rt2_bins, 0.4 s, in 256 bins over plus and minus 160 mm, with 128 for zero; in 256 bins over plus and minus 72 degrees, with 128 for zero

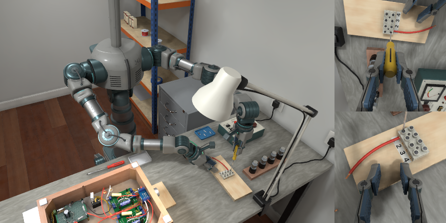R 623 194 35, 37 65 -67, 87 -49 0, 32. L 683 254 170, 1 -1 -100, -100 2 -1, 15. Base. Camera 1165 -449 981, -66 44 -61, 54 84 3

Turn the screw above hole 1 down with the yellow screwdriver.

0 128 128 128 128 128 128 171 130 126 128 128 127 48 255 128 128 128
